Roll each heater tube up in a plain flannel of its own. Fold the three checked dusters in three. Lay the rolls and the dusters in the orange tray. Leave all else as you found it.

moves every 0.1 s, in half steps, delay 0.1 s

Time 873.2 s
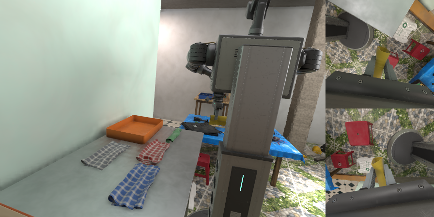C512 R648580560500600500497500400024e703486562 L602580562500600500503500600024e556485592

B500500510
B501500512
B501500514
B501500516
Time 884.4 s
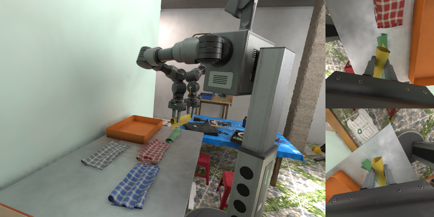C512 R554580561500600500579500439024e584486606 L526580523500600500421500561024e475485504

B500500512
B500500510
B500500507
B500500505
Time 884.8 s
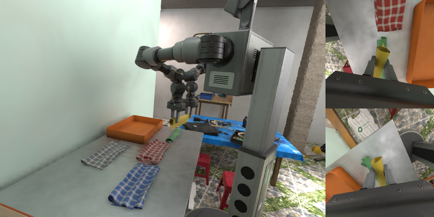C512 R552580559500600500581500441024e580486605 L524580521500600500419500559024e474485500

hold
B500500501
B500500502
B500500505
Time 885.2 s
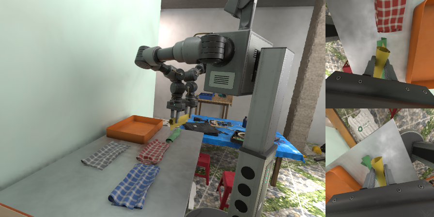C512 R551580559500600500581500442024e580486605 L524580521500600500419500558024e474485499

B501500509
B501500511
B501500513
B500500514
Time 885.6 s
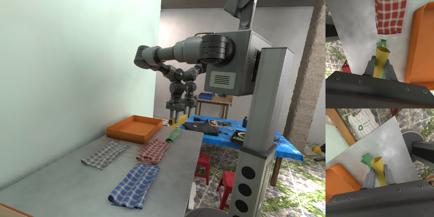C512 R548580557500600500583500444024e575486605 L522580518500600500417500556024e473485495

B500500516
B501500517
B501500517
B501500517
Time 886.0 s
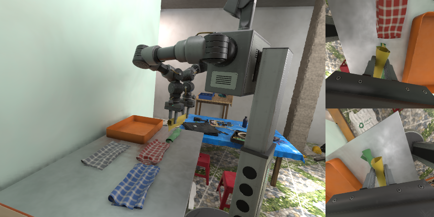C512 R544580554500600500586500448024e569486603 L520580514500600500414500552024e472485489

B500500517
B501500517
B501500515
B501500513
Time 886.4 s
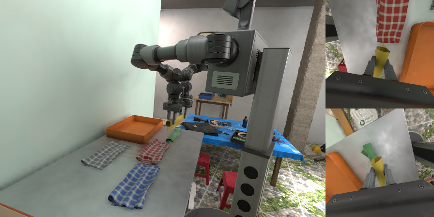C512 R540580552500600500588500453024e562486602 L518580510500600500412500547024e471485483

B500500512
B500500510
B500500507
B500500504
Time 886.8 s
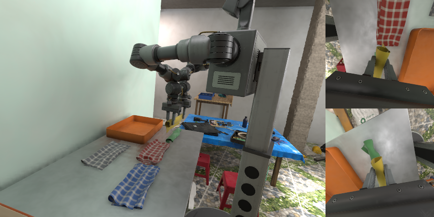C512 R538580550500600500589500455024e558486600 L517580508500600500411500545024e471485479

hold
B500500502
B500500503
B500500506
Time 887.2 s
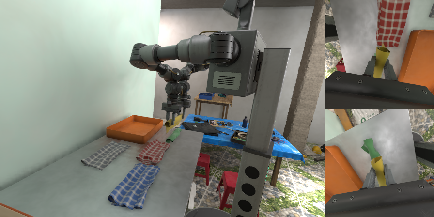C512 R537580549500600500590500456024e558486600 L516580507500600500410500544024e471485478

B501500508
B501500511
B500500513
B500500515
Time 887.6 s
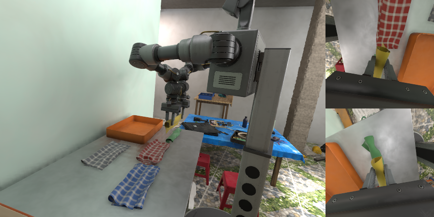C512 R535580548500600500591500458024e555486599 L515580505500600500409500542024e471485475

B501500515
B501500516
B501500517
B501500518
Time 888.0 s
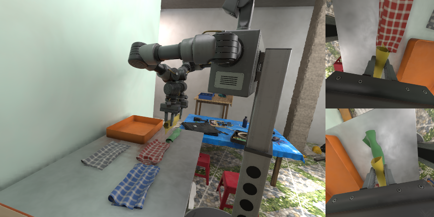C512 R531580544500600500593500463024e547486596 L514580501500600500407500537024e471485468

B501500517
B500500516
B500500515
B500500514
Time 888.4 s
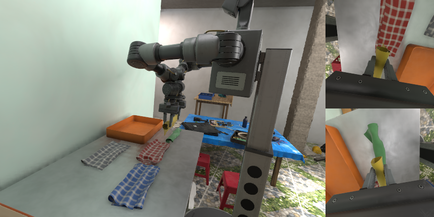C512 R527580541500600500595500468024e541486593 L512580496500600500405500532024e471485461

B501500512
B501500509
B500500507
B500500505
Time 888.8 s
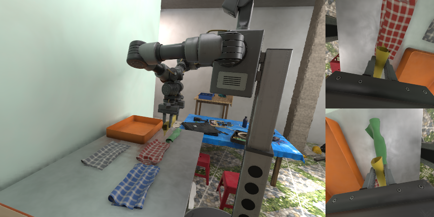C512 R525580539500600500595500470024e538486592 L511580494500600500405500530024e471485458

hold
hold
B500500501
hold
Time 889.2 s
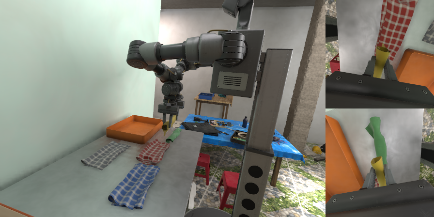C512 R525580538500600500596500471024e537486591 L511580493500600500404500529024e471485457

hold
hold
R496496506 L496496506
R491492513 L491492513
R482486522499500498500 L482486522499500498500
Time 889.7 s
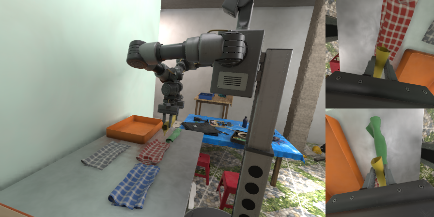C512 R525580538500600500596500471024e537486591 L511580493500600500404500529024e471485457

R477482531498500496500 L476482532498500496500
R469478537498500496500 L469478537500500496500
R465476542497500495500 L465474542500500496500
R458474543499500494500 L458472543497500495500
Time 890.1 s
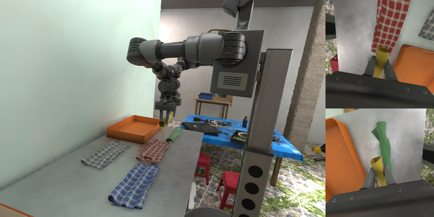C512 R519576546503600499596497471024e540481597 L505576501503600499404503529024e471480457

R458476541499500494500 L458476541497500495500
R456478537497500495500e497462499 L456480537499500494500
R454482534497500495500e491458491 L453482532500500496500
R452484525499500494500e485472478 L452484525499500494500
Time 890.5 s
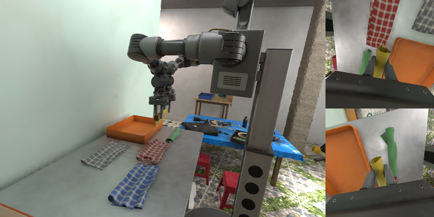C512 R509571554507600497595492471024e540474596 L496571509507600498405508529024e472477459

R449488518499500494500e481488474 L452490519498500492500
R444490518498500492500e476496465 L444492518498500492500
R440494518497500490500e469498450 L438492519498500492500
R442496517497500490500 L442494517496500491500
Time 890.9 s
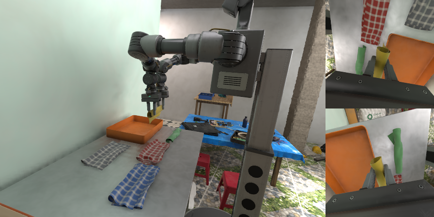C512 R498569559513599496595486471024e534472588 L484569514513599496405514529024e472475461

R447494515498500492500 L447492515496500491500
R461496510499500494500 L461494510499500494500
R475496508500500496500 L475496508500500496500
R487496504 L488498503
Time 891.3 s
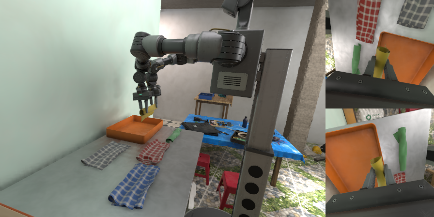C512 R488568561520598494594480472024e529473577 L474567516519598495406520529024e475475466

hold
R500500500
hold
hold
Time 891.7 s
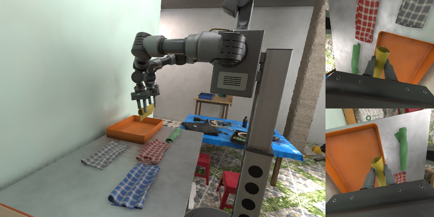C512 R487567562520598495594479472024e528473576 L473567517520598494406521529024e475475467

hold
R500502500 L500502500
R500512500e501512502 L500512500e502506504
R500528500e501528502 L500528500e502522504
R500542500e501542502 L500542500e500542500
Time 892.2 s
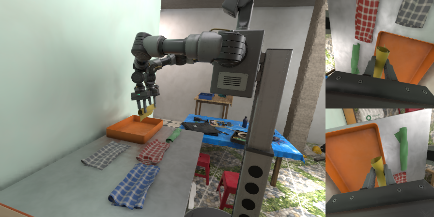C512 R487570562520598495594479472024e528477576 L473569517520598494406521528024e475477467

R500552500e500550500 L500550500e500552500
R500550500e500548500 L500550500e501548502
R500544500e500544500 L500546500e501544502
R500542500e500542500 L502542499e502544499
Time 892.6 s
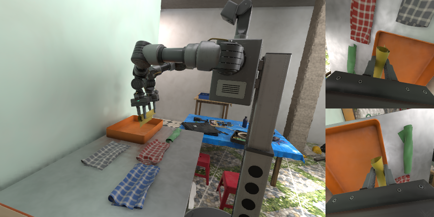C512 R487580562520598494594479472024e528487576 L473580517520598494406521529024e475487467

R500544500e500544500 L502542499e500544500
R500542500e501542502 L500542500e501542502
R500538500e501540502 L500540500e501540502
R500530500e501530502 L500530500e500532500
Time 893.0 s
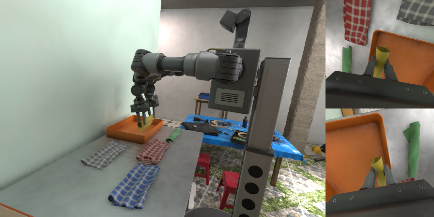C512 R487588562520598494594479472024e528494576 L473588517520598494406521529024e475494467

R500516500e502520504 L500516500e502522499
Re499508503
hold
hold
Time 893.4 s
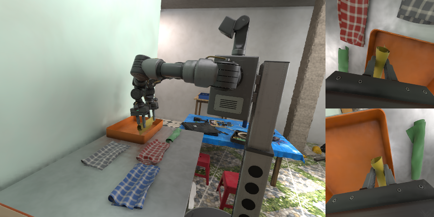C512 R487592562520598495594479472024e528498577 L473592517520598494406521529024e475499467

R502502499
hold
hold
hold
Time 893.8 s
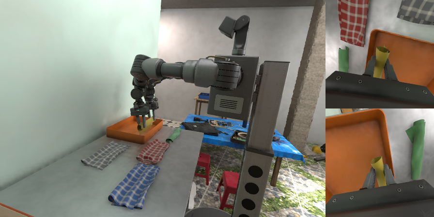C512 R487592562520598495594479472024e528498577 L473592517520598494406521529024e475499467

R500504500499502498500 L502504499
R499508498 L500508500499500498500
R499514498498500496500 L499514498498500496500
R499518498 L500518500497500495500
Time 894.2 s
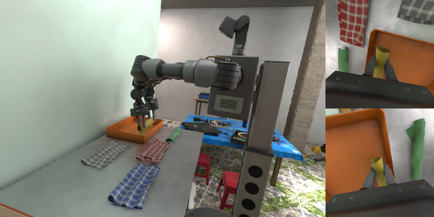C512 R487594562521598494593478471024e528499576 L473593517521598494407521528024e475500467

R500520500498500496500 L500520500
R500518500 L498518501499502498500
R497516499 L498516501
R497512499 L498514501500500500500
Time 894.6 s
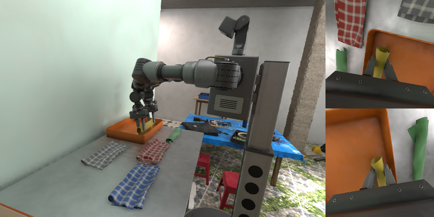C512 R487598562523597493593476472024e527504572 L473598517523597493407524529024e477504470

R497512499 L498512501
R496512502 L496510502
R496512502 L495510503
R495510503 L495510503
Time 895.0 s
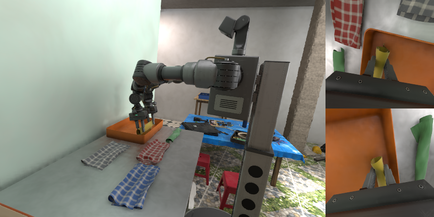C512 R486601562523597493593476471024e526506570 L472600517523597493407524529024e477505471

R492510502 L494512501
R492510502 L494512501
R492510502 L492510502
R490512503499500503500 L490510503501500502500
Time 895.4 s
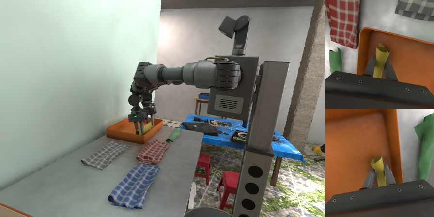C512 R484603562523597493593476472024e525509567 L470603517523597493407524529024e479507472

R488512503501500506500 L488510503503500505500
R489510505504500507500 L489510505504500507500
R487508504504502507500 L487510506502500508500
R486508503503500510500 L487510504502500508500
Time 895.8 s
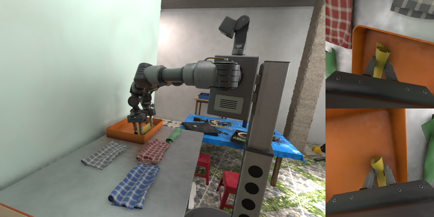C512 R482605563519598494594480471024e526510567 L468605518519598494406520529024e479509473

R486510503503500510500 L487508504503500510500
R488508503502500508497 L488508503504500509500
R488508503502500508500 L488508503504500507500
R487508502503500510500 L488508503504500507500
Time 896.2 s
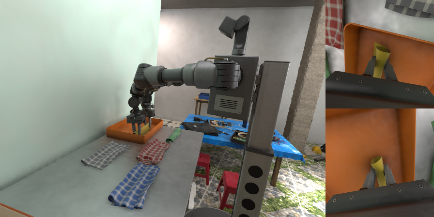C512 R479607564513599496595487471024e526511569 L465607519513599496405513529024e478509472

R488508503503500510500 L488506503503500510500
R487506504503500510500 L487506506503500510500
R488506503503500510500 L489506505503500510500
R488506503502500508500 L488506503504500509500
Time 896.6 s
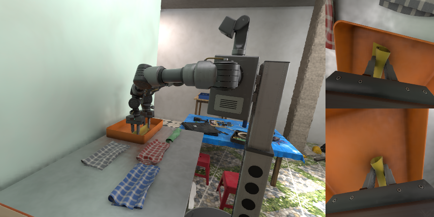C512 R476609565506600498595494470024e528511573 L462609520506600498405506529024e478510471

R490506503502500508500 L490506503504500507500
R490504503504500507500 L490504503503500505500
R494504501 L495504503501500506500
R496502502500500504500 L496502502
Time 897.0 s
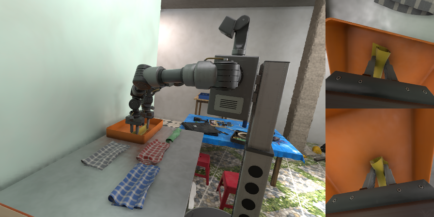C512 R474610565501600500595499470024e528511574 L460610521501600500404501529024e477510470

R498502501499500503500
hold
hold
R500504500
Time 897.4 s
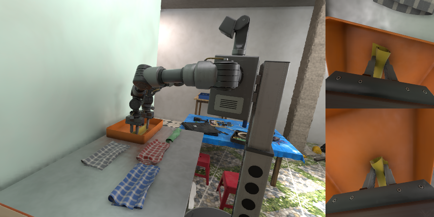C512 R474610566500600499595500470024e528511575 L460610521500600500404500529024e478510470

L500502500
R500504500
R500506500
L500502500
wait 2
R500506500500500500515 L498502501500500500515
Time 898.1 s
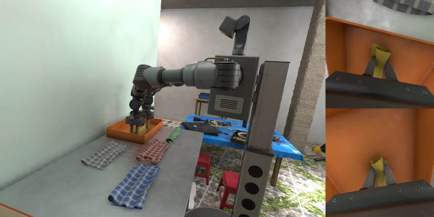C512 R474610565500600499595500470024e528511574 L460610521500600500404500529024e478510470

hold
L500502500
hold
R501496502 L500498500
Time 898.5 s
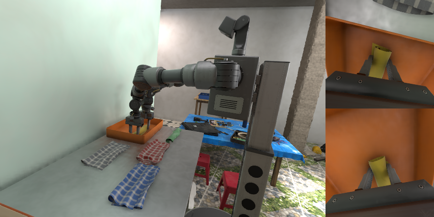C512 R474611565500600499596500470039e528512574 L460610521500600500404500529039e478511470

R503492501 L500494500
R500488500 L500488500
R500480500 L500480500
R500472500 L500472500
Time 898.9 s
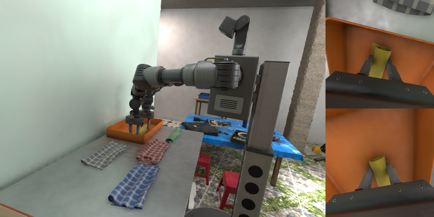C512 R474609566500600500595500470039e528511575 L460609521500600500404500529039e477510470

R500466500 L502466499
R502462499 L502464499
R505458497 L504460498e495466494
R508456498499500498504 L510456497500500500505e494458492
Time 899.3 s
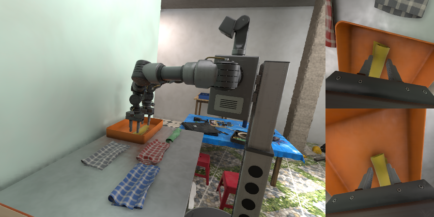C512 R474601566500600500595500470039e529506577 L460602521500600500404500529039e476505469

R515450495 L515448495e490458485
R523450493 L522448491
R529456490 L527456491
R533466490500500500505e517464530 L533468490499500498504
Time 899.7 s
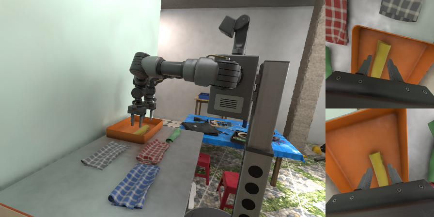C512 R478591564500600499596500470043e531498582 L464591519499600500404499529044e474497465

R539482492e519476531 L539482492
R547494497500502500500 L545494496
R563502501 L559502502500502500500
R573498504500502500505 L571500508500504500505e507492514
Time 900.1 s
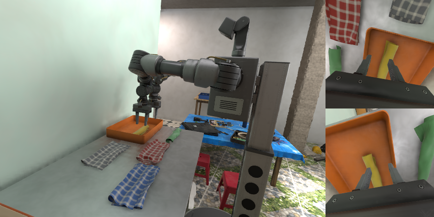C512 R489588563500600500595500470048e537493592 L475588518500600500405500530048e473494463

R586502507499504498500 L583502511500504500500e511498523
R594502510499504498500 L588502511500504500500
R594504510500504500500 L588504513499504498500
R592504511500504500507 L585502514499504498507
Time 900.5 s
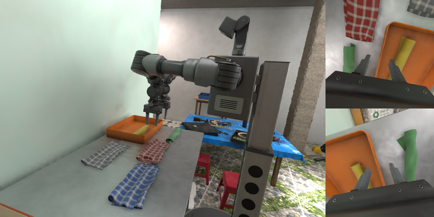C512 R506588565500600500595500467053e544492601 L490588520499600500405500532053e475494467

R587504509499504498500 L581502512500504500500e524484540
R580502505499504498500 L575502508500504500500e526480541
R565502502 L562502503e518492529
R550504498 L547506497e511506517
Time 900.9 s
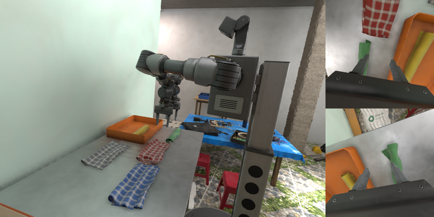C512 R525589566499600499593500465060e555493612 L508589523499600500406500535060e481493476

R539510492 L536512491
R529516490 L529516490500502500500
R525524488 L527522491
R522528489 L522528491
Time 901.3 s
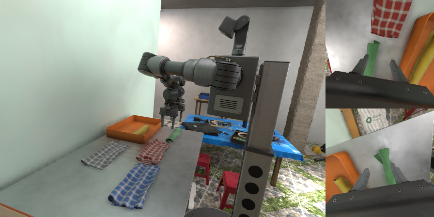C512 R532592565500600500593500464060e556496613 L515592521499600500407500536060e483496479

R521530492 L521530492
R517530494 L516530492
R511524495 L511524495
R507516496 L507516496
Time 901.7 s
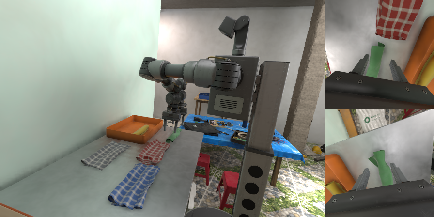C512 R535598563500600499594500465060e556500613 L518598520500600500407500536060e483500480

R504508498 L504506498
L502502499
hold
hold
R500504500 L500506500
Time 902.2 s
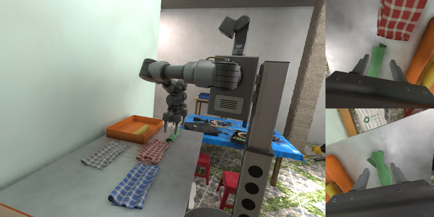C512 R536599563500600499594500465060e556502613 L519599520500600500407500536060e484502480

R500512500 L500512500
R502520499e496508495 L500520500
R502526499500502500497e496512495 L500526500500500500496
R500528500e498520496 L500526500
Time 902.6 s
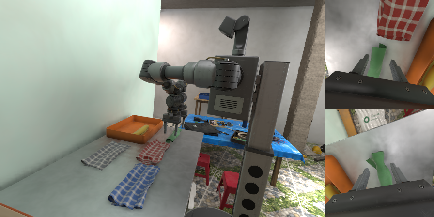C512 R536602563500600499593500464060e555504613 L519602520500600499407500536060e484505481

R500526500500500500500 L502524499
R500520500 L502522499
R502518499 L500520500
R500516500 L500516500
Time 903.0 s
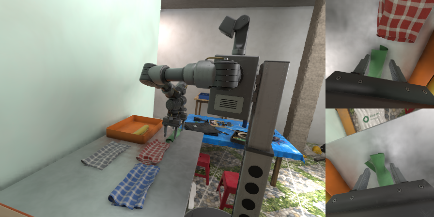C512 R536608563500600499593500464057e555508612 L519608520500600500407500536056e485509481

R502514499500500500497 L502514499502500499496
R502512499 L500510500
R500508500 L499508498
hold
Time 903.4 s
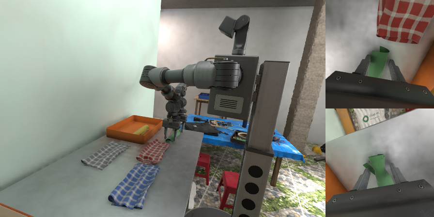C512 R536610563500600499593500464057e555510612 L519610520500600500407500536052e484511480

hold
hold
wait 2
R500500500500500500497 L500500500500500500497
hold
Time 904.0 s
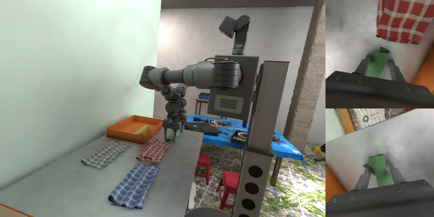C512 R536611563500600499593500464054e555511612 L519611519500600500407500536050e484511480

L500500500500500500497
R500500500500500500497
L500500500500500500497
R499500498500500500497
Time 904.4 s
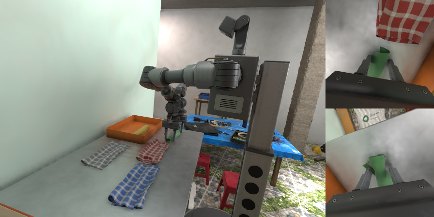C512 R536611563500600499593500464048e555511612 L519611519500600500407500536044e484511480

L500500500500500500497
R502500499500500500497
L500500500500500500497
R500500500500500500497
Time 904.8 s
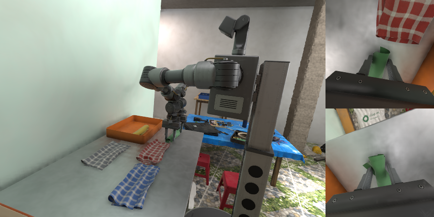C512 R536611563500600499593500464042e555511612 L519611519500600500407500536038e484511480

L502498499500500500497
R500498500500500500497
L500500500500500500497
R500500500500500500497
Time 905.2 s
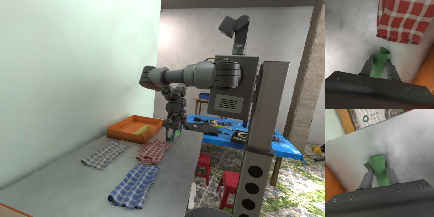C512 R536611563500600499593500464036e555511612 L519611519500600500407500536032e484511480

L500500500500500500497
R500500500500500500497
L500500500500500500497
R500500500500500500497
